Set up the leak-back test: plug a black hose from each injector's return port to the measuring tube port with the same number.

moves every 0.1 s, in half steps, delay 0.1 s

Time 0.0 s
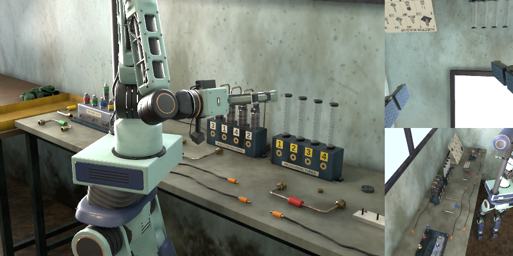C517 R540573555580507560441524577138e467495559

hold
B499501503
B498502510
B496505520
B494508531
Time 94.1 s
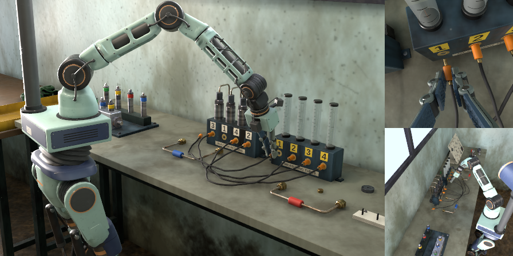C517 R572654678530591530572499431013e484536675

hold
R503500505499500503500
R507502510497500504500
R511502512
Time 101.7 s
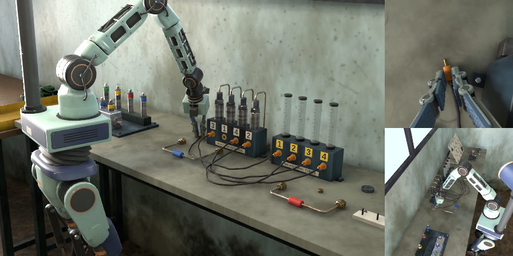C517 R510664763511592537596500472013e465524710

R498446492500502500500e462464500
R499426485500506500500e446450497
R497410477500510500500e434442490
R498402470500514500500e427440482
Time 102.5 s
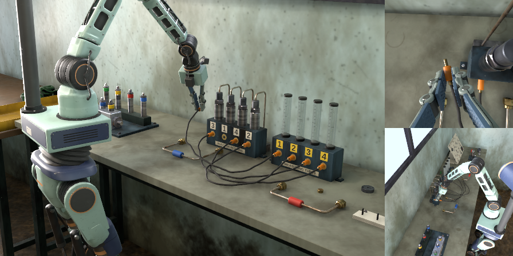C517 R509627751518592536590500456013e438502701

R501466411500516500500
R504510403500518500500
R506548409501518502500
R508570417498516501500
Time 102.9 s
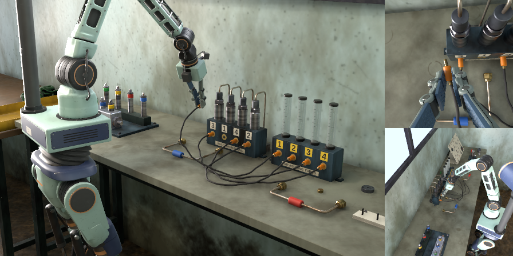C517 R510627731522591534583500445013e436499692

R512582428497516499500
R517588437499518498500e570530488
R529590451500518500500
R542584471500516500500
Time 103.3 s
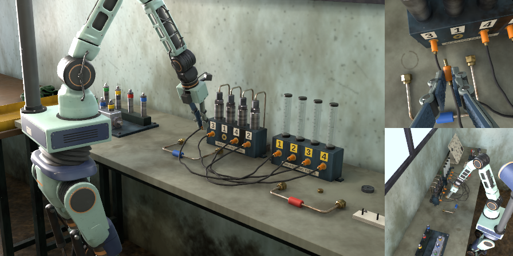C517 R513646717526592530576500435013e451505689

R550558505500510500500
R548528531499504498500
R537508537499502498500
R526500529
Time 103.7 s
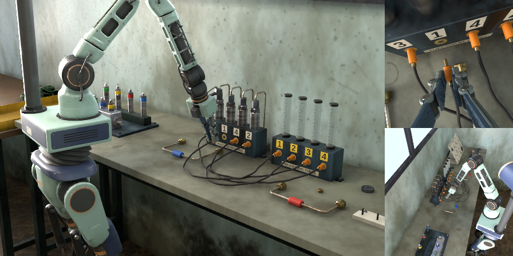C517 R523654721527592529572500431013e461513693

R514498513
hold
hold
hold
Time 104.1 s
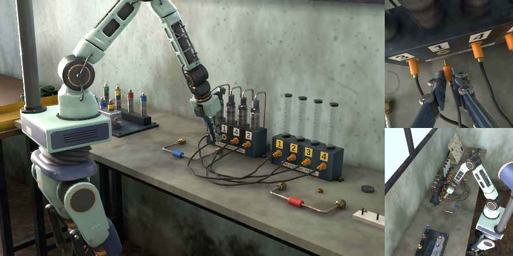C517 R525654723528592529572500431013e462514694

R505498506
R511496512498500501500
R512498514
R512500514
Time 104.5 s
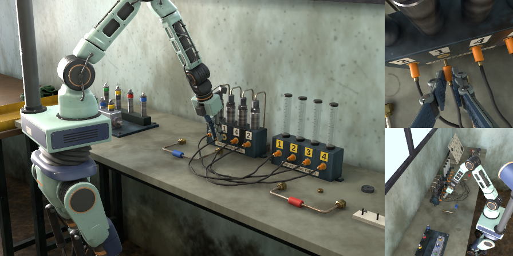C517 R527654725527592528572500431013e461515697

R516500517502500499500
R520498521
R523496526504500495500
R524494528506500495500
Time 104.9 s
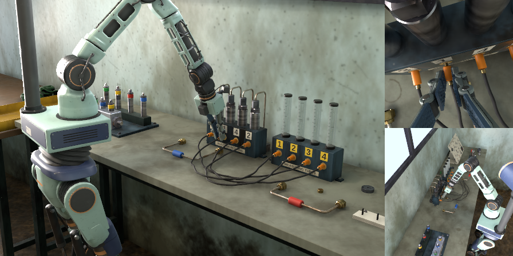C517 R529654727527592528572500431013e462516699

R526492532508500494500
R527492535507498492500
R527490533
R527490533
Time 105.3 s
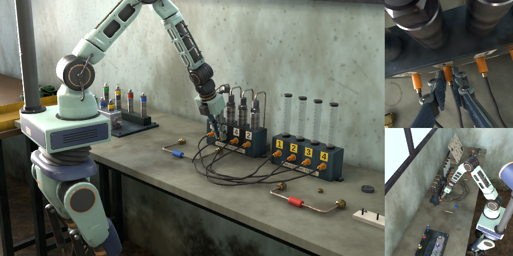C517 R530654728528591529572500431013e463517699

hold
R526492532
R515494519504500495500
R506496508502500499500
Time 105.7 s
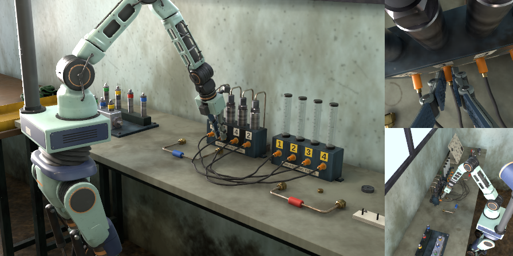C517 R530654728528592529572500430013e462517699

R500498500500500500500
R495498496500500500500
hold
hold
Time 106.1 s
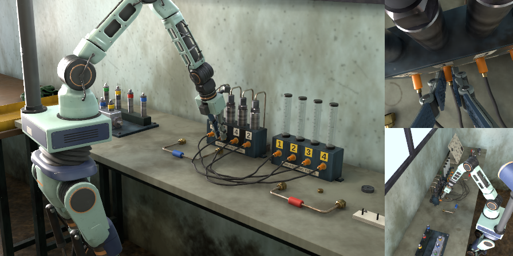C517 R530654728528592529572500430013e462516699

R495500496500500500519
hold
R496498497
hold
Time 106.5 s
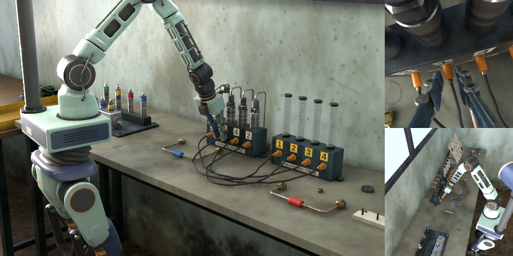C517 R529654727528592529572500430033e462516698

R500500500
hold
R498494496
R495482494
R486464487
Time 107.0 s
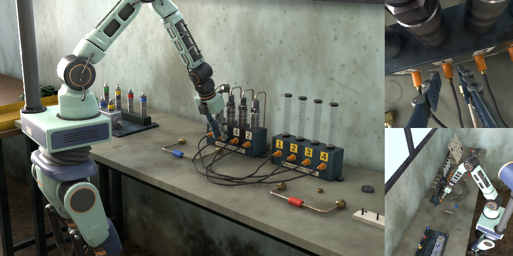C517 R528652726528592529572500430033e460515698

R480450479
R471434470
R463422460
R455418453e418448477
